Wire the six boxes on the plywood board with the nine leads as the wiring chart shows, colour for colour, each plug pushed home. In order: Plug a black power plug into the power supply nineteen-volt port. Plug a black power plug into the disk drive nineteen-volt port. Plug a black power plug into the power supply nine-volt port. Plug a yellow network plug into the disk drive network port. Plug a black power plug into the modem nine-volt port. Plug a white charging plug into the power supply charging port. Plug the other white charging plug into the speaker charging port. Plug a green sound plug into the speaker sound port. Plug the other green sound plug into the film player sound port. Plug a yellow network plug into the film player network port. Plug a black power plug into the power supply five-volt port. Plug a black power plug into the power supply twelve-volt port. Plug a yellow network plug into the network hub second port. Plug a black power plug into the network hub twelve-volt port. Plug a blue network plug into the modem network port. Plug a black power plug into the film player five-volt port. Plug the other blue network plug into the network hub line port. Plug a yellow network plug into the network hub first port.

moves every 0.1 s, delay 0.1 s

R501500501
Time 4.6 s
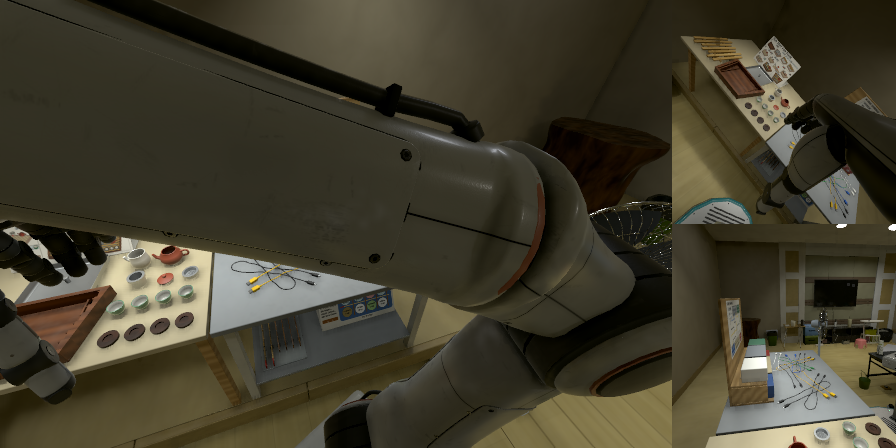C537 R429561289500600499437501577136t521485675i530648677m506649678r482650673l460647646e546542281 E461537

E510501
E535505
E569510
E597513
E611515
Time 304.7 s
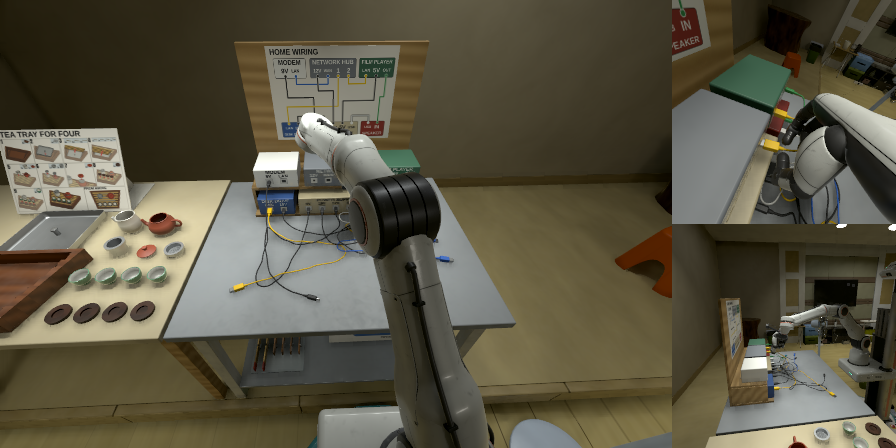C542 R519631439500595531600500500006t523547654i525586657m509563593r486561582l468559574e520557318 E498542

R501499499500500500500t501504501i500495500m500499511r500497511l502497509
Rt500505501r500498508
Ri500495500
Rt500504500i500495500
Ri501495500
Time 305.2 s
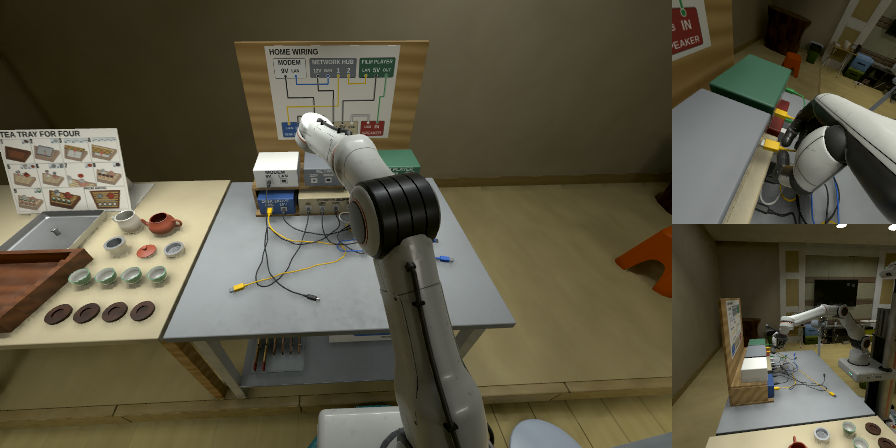C542 R519631439500595531600500500000t524552655i526582657m509561605r486557594l470556584e520558318 E498542

Rt501503500i501494500
Rt500500499i500499499
Rt501504498i501496498m500500499r500500499l500500499
Rt501508496i501493496m500500496r500500496l500500496
Rt501509496i501491496m500500495l501500496
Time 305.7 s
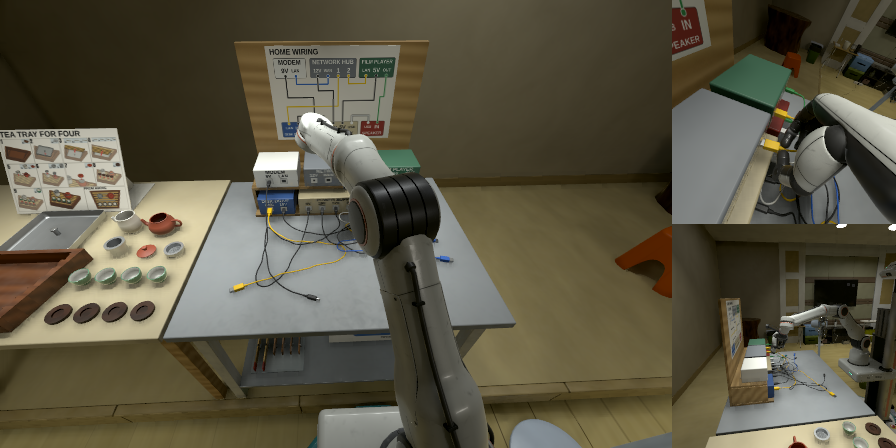C542 R519631439500595531600500500000t524552655i526578657m509562604r486557593l470556584e520558318 E498542

Ri501492496m500500495r500500496l501501496
R501499500m500500495r500500496l501501496
R501499501m500500496r500500496
R501499502m500500496r500501496l500501497
R501499504m500500496r500501496l500501497
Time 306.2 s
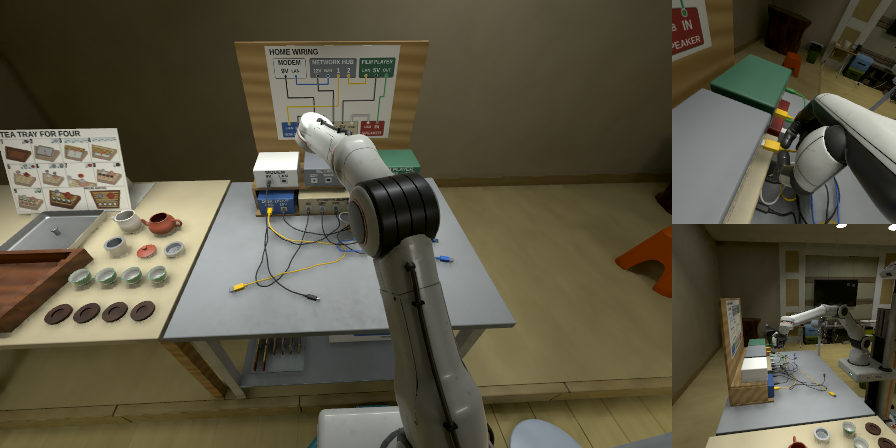C542 R519631440500595531600500500000t523552655i526577657m509562597r486557586l470557577e520558318 E498542

R501500505
R501499506m500500496r499501496l500501497
R501499507
R501499508m500501497r499502498l500501498
R501499510
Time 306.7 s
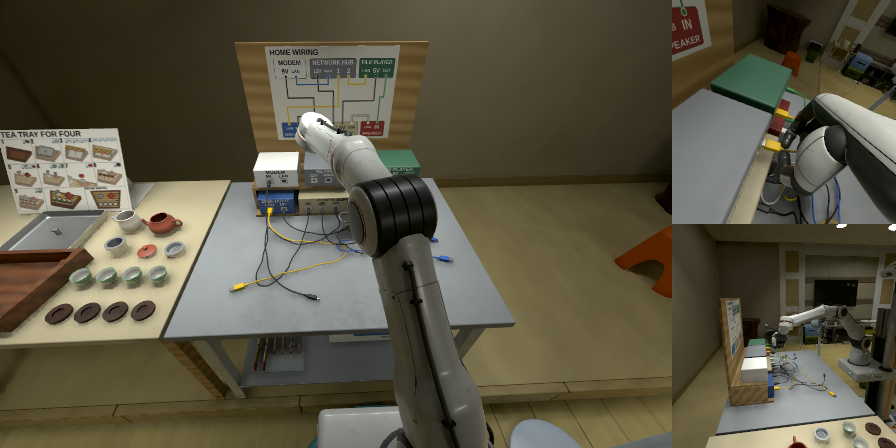C542 R519631441500595531600501499000t522553655i526577656m509562591r486558581l469559573e520559320 E498542

R501499511m500502498r500502499l500501499
R502498512
R502498510i501493497m500501500
R502498506t503504497i501498498m500501504r500499502l501499502
R501498503t502499499i499504500m499498511r500498509l501497508
R501498502t502496500i499507501m500498509r500497512
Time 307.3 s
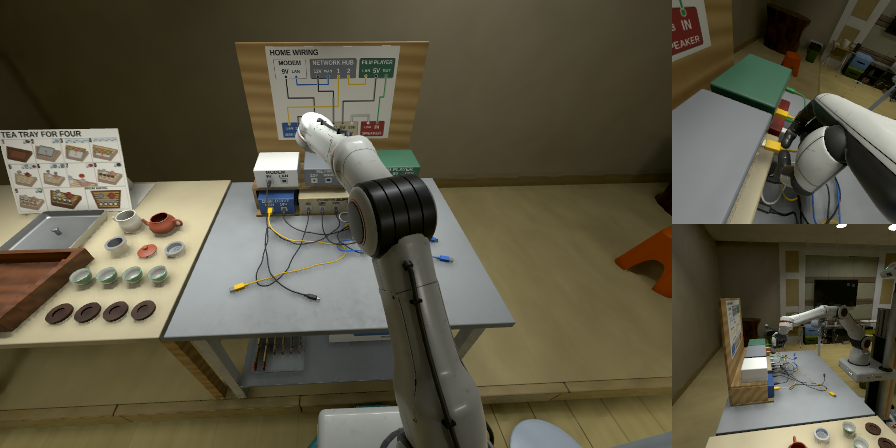C542 R519631441500595531600500500000t523553655i526578656m509564591r486559581l469559573e520559319 E498542

Rt501495500i499507501m500499506
R502498502i499506501m500500503r500499506l500500502
Ri500501500m500500503l500500502
Rm500500503l500500502
Rt501500501m500500503l500500502
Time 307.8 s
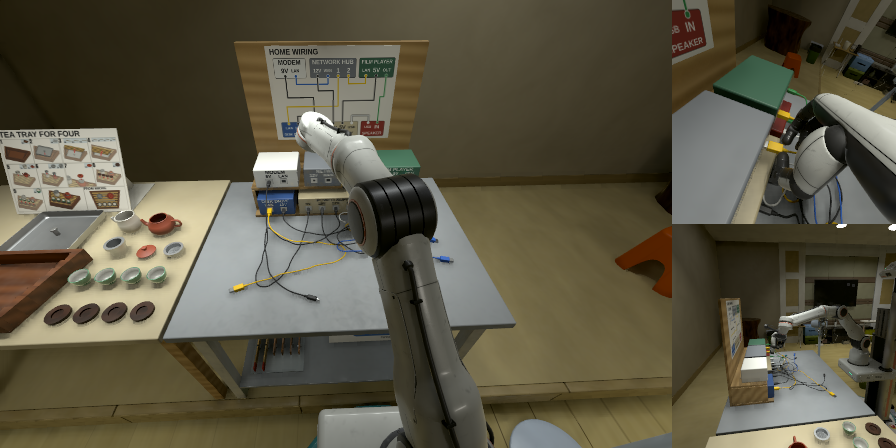C542 R519631441500595531600500500005t524548654i525586657m509562601r486557594l469557581e520559319 E498542

Rt501501501m499500503l501500502
Rt500501500m499500503
R501499498l501499501
Rl500499501
Rm500500501
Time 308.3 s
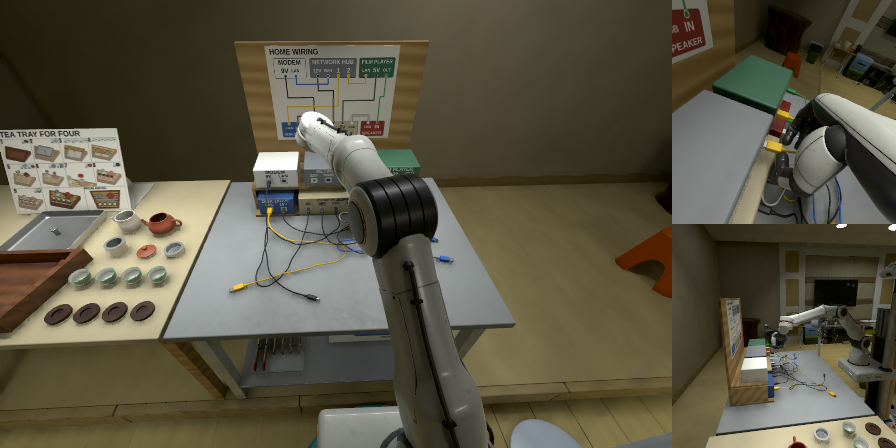C542 R519631441500595531600500500004t524548655i525585657m508562605r486557594l470556584e520559319 E498542

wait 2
R502499496
R504500494t500502500i500497500
Rt500505500i500495500
R502499498i500495500
Rt500498500i501494500
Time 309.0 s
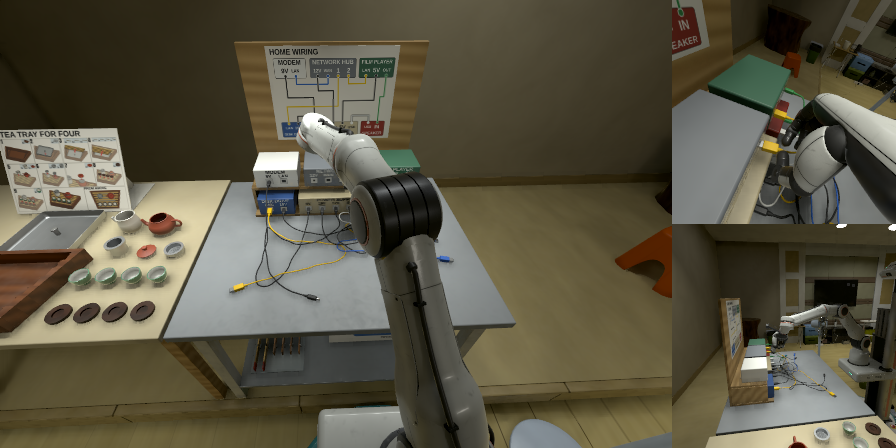C542 R520631439500595531600500500000t524552655i526582657m509561605r486557594l469556584e520557317 E498542

Ri501494500
Ri501494499
Rt500502500i500498499l501500500
Rt500506499i500497498m500500498r500501497l501500498
Rt500506500i500498500m500501500r500501500l501500500
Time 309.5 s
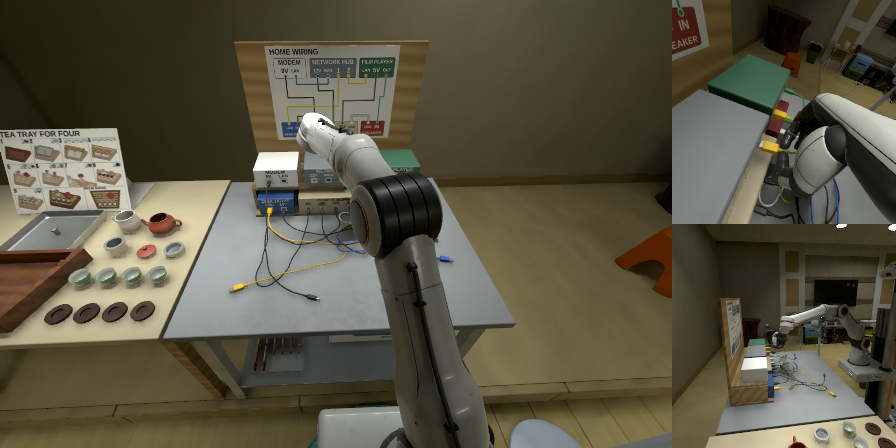C542 R520631439500595531600500500000t524551655i527576656m509561605r486557594l470556584e520557317 E498542

Rt500505500l500500501
Rt500501500i500499500r500500501
R499499500t501504498i501496498m500500498r500500498l500500499
R498500500t501507496i501493496m500500495r500500496l501500496
Rt501508496i501492496r500500496l501501496
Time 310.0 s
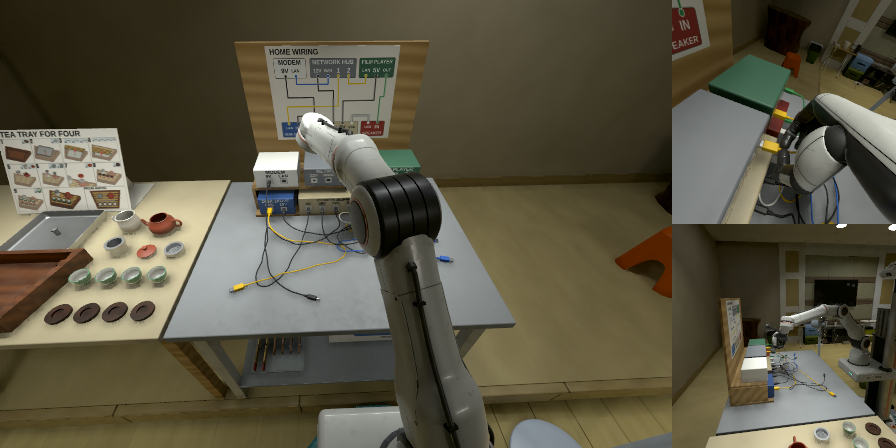C542 R519631439500595531600500500000t524554654i527575657m509562602r486557592l470556583e520558318 E498542

R499499501m500500495r500500496l501501496
R500499502m500500496r500500496l501501496
R500499503m500500496r500500496
R500499505m500500496r500501496l500501497
R500499505m500500496r500501496l500501497
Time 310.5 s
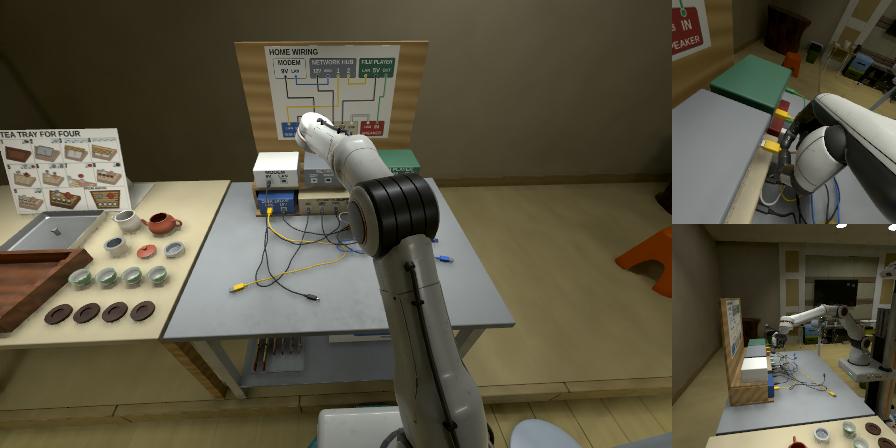C542 R519631440500595531600500500000t522555654i527574656m509562596r486557586l470557577e520558319 E498542

R500498506m500500496r499501496l500501497
R500499508m500500496r499501496l500501497
R500499509
R500498510m500501497r500502498l500501498
R500498511
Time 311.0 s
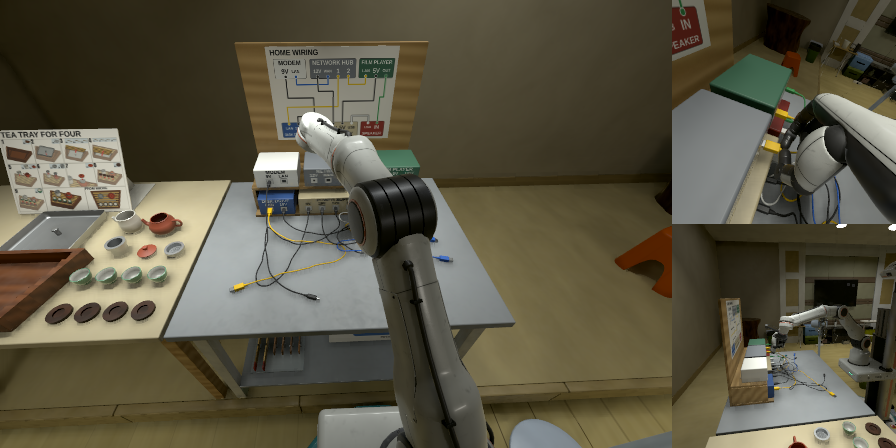C542 R519631441500595531600501499000t522555654i527575656m509563590r486559580l469559573e520559320 E498542

Rm500501499
R500500504t503504498i501497498m500500503r500500502l501499502
R501499500t502498500i499504500m500499509r500499505l501499505
R501499499t502495500i499509500m500499514r500498511l502496509
R501498498t502494501i499510501l501497509
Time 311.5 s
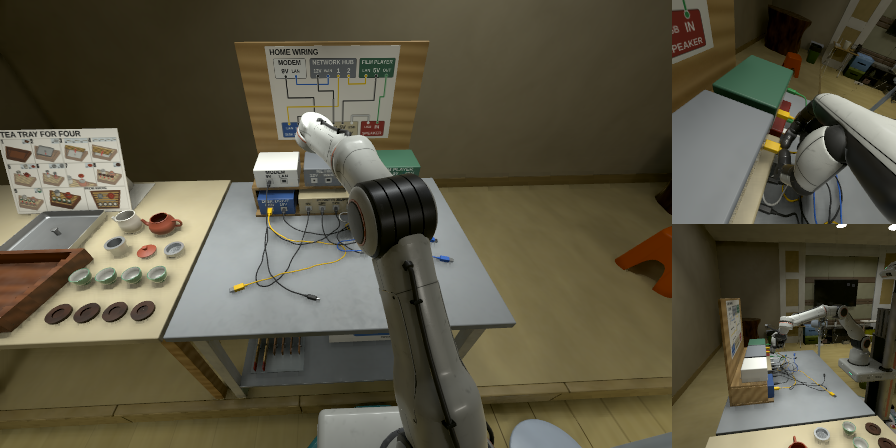C542 R519631441500595531600500500000t523554654i526576656m509562595r486559584l470558576e520559319 E498542

Rt502494501i499507501m499500507r500499506
Rt502495501i500502500r500500503
Rm500500502r500500503l500500502
Rt501499500
R501498499t499501500m500500501
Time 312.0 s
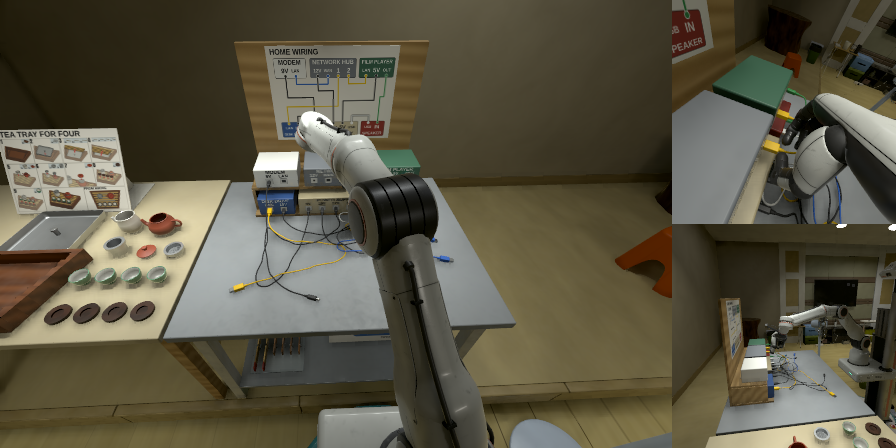C542 R519630440500595531600500500005t525547655i526585656m509562605r486557593l470555584e520559319 E498542

R501493497t499502500
R501488493
R501487485
R501491476
R501496466
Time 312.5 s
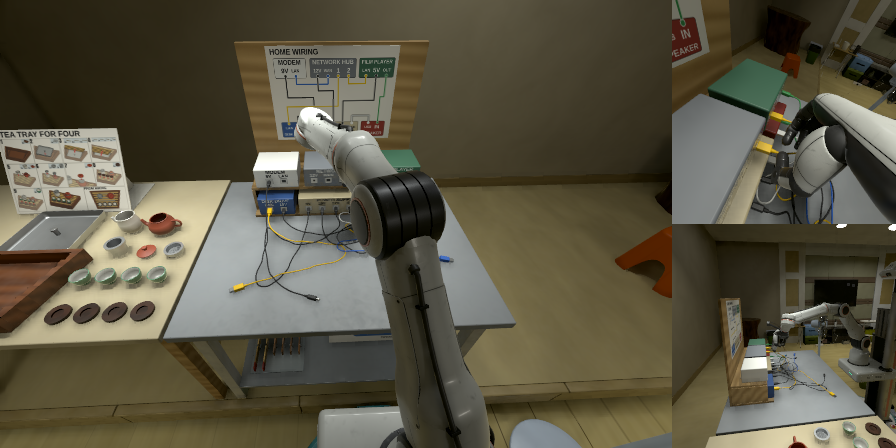C542 R519626436500595531600500500003t524549655i526585656m509562605r486558594l470555585e520556316 E498542

R501501459
R501503454
R501504451
R501504452
R501504456
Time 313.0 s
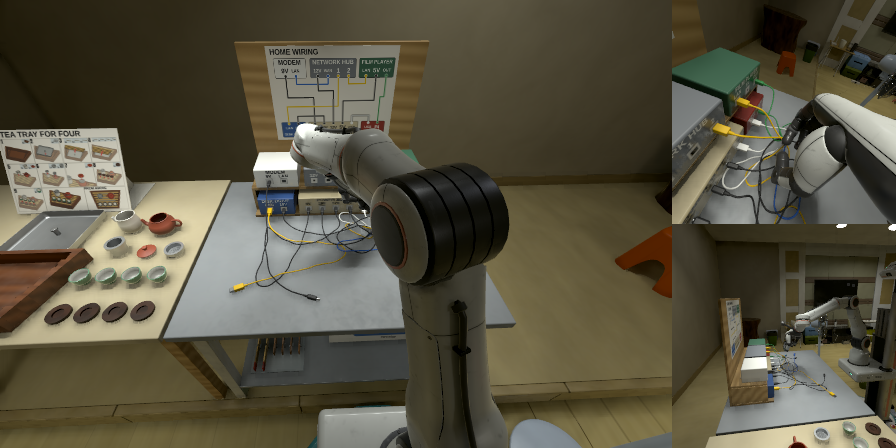C542 R520628413500595532600500500003t524549655i526585656m509562605r486558594l470555585e525543298 E498542

R501503463
R501503469
R501502476
R501501483
R501500490
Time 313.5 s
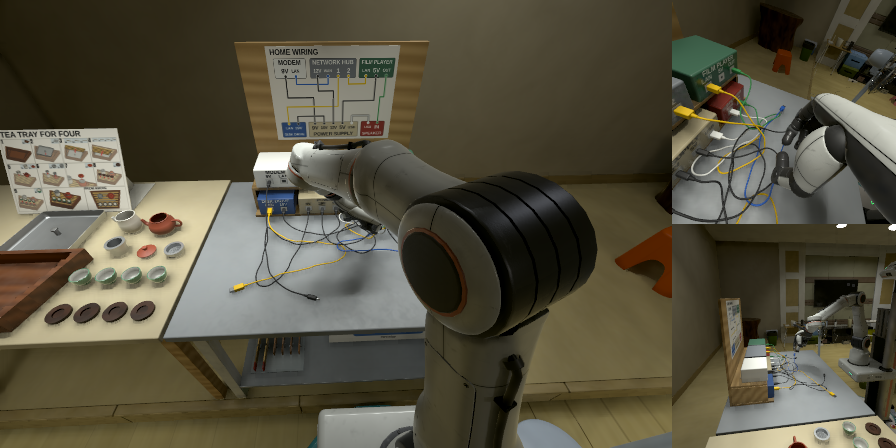C542 R520629396500595532600500500003t524549655i526585656m509562605r486558594l470555585e529537282 E498542

hold
hold
hold
hold
hold
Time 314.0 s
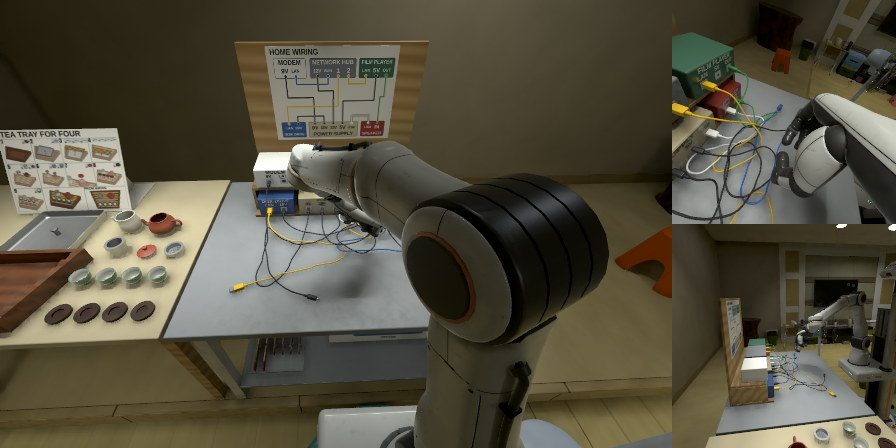C542 R520630395500595531600500500003t524549655i526585656m509562605r486558594l470555585e529537282 E498542

hold
R501500500
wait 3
R500498499
R500493499e500494499
R501486499e500486500
R501480499e500480500
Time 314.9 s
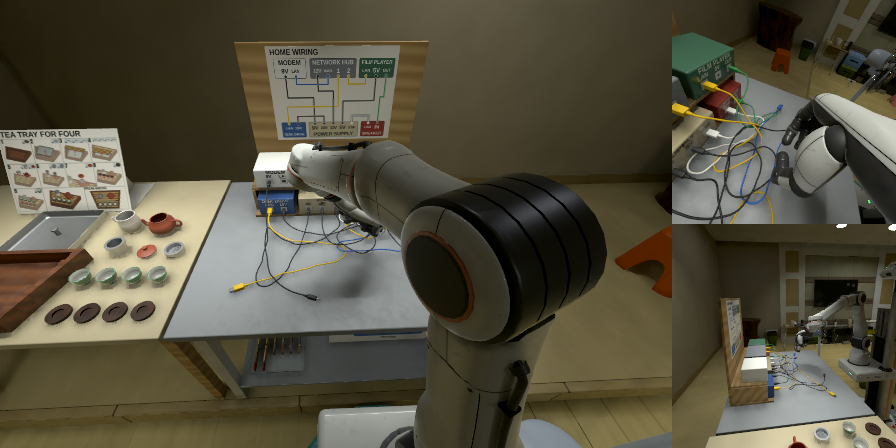C542 R520629395500595531600500500003t524549655i526585656m509562605r486558594l470555585e529536282 E498542

R501475499e501478499
R501472499e501478498
R501475499e501479499
R501478500e500479500
R500479500e500479500
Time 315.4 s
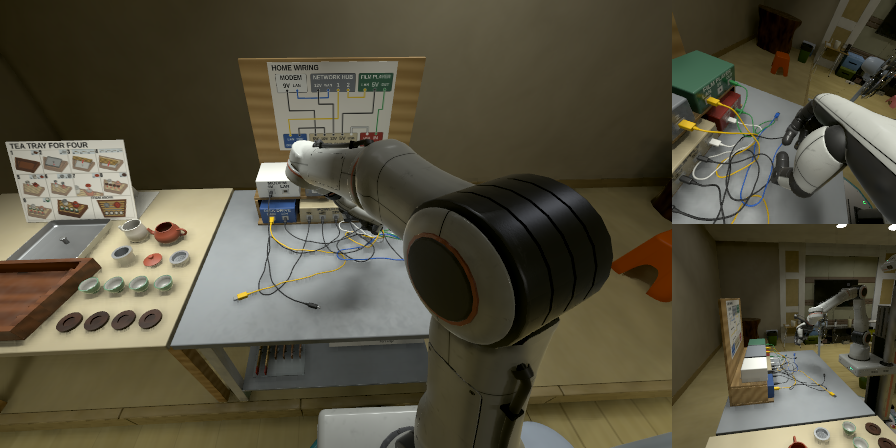C542 R520628395500595531600500500003t524549655i526585656m509562605r486558594l470555585e529536282 E498542

R500479499e500479500
R501480499e500480500
R501479499e500480499
R501480499e500480500
R501479499e500479500
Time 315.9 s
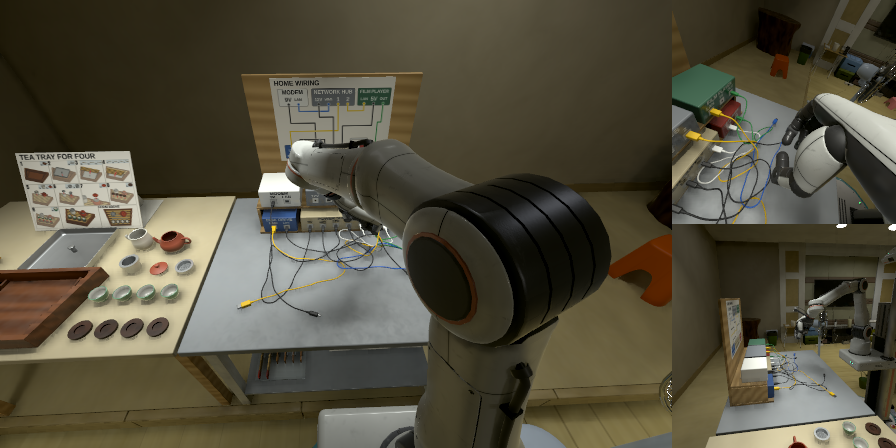C542 R520628395500595531600500500003t524549655i526585656m509562605r486558594l470555585e529537282 E498542

R501479500e500479500
R501480499e500480500
R501484499e500480501
R501491499e499486501
hold
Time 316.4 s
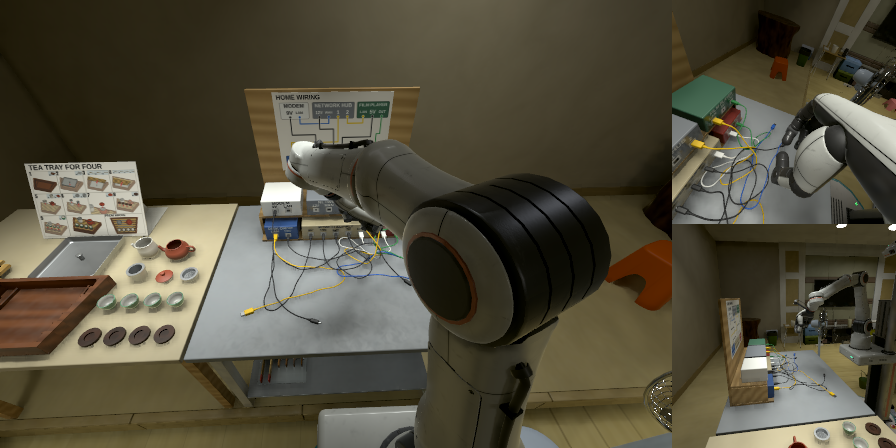C542 R520629395500595531600500500003t524549655i526585656m509562605r486558594l470555585e529537282 E498542

hold
hold
hold
hold
B500504500
B501517501
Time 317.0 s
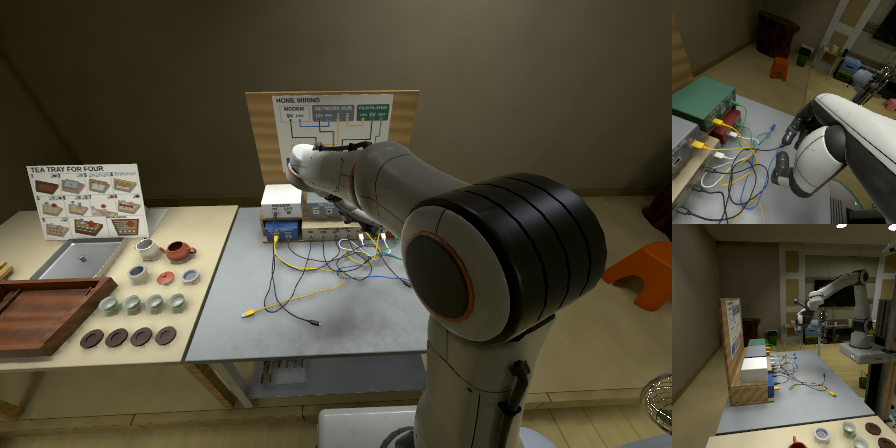C542 R520630395500595531600500500003t524549655i526585656m509562605r486558594l470555585e529537282 E498542

B501533501
B502542502
B502542502
B501533501
B500517501
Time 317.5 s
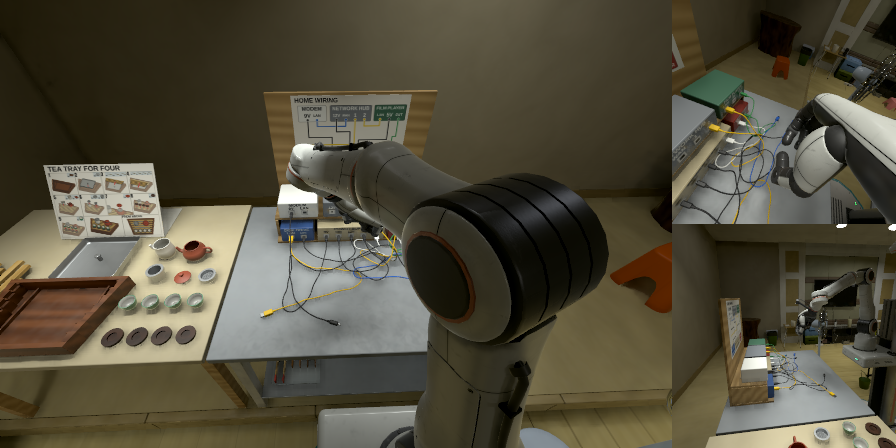C542 R520630395500595531600500500003t524549655i526585656m509562605r486558594l470555585e530537282 E498542

hold
hold
hold
hold
hold
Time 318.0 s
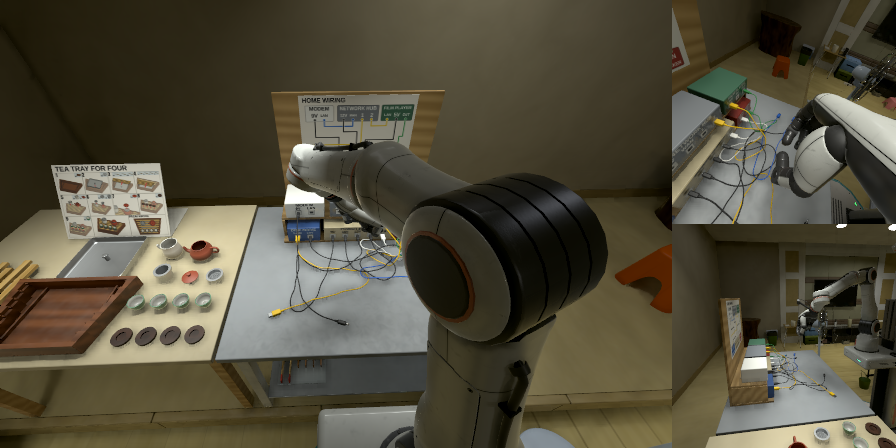C542 R520630395500595531600500500003t524549655i526585656m509562605r486558594l470555585e529537282 E498542

hold
R500503496500492502500
R499506493500484503500
R499506492500481503500
R498506492500481504500t500497500i499503500
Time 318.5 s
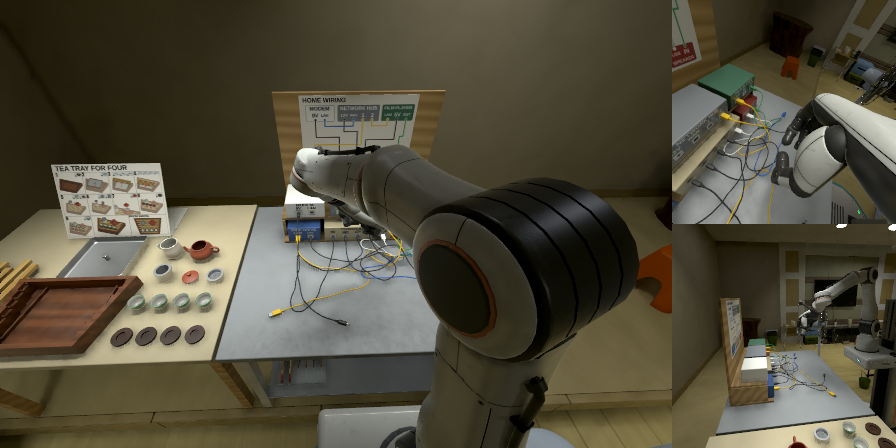C542 R519631394495595530599502512003t524549655i526585656m509562605r486558594l470555585e531536278 E498542

R498507493499481504500
R499507493499481503500
R499507493499480503500
R498507493499480503500
R498507493499481503500
